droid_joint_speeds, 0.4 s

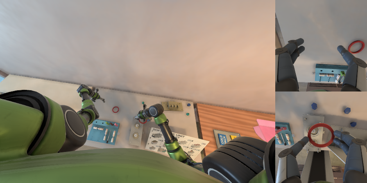R joints -33 -16 122 37 -88 118, 298 10 237, 0 0 -100, 17 -98 0, 66, tips 0 -42 146, 12 41 146, -12 41 147. L joints 44 23 52 29 -103 46, 448 508 91, 0 -1 -100, 1 -100 1, 90, tips 0 54 145, 12 -53 147, -12 -53 147. Torso joints 838. Base. Camera 100 32 1021, 50 7 -86, 17 -99 1

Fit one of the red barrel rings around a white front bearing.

[-0.09, 0.05, -0.04, -0.05, 0.02, 0.08, 0.59, 0.000, 0.000, 0.000, 0.000, 0.000, 0.000, 0.000, 0.000, 0.000, 0.04, 0.09, -0.18, -0.01, 0.04, -0.07, 0.29, 0.000, 0.000, 0.000, 0.000, 0.000, 0.000, 0.000, 0.000, 0.000, 0.000, 0.000, -0.008, -0.002]
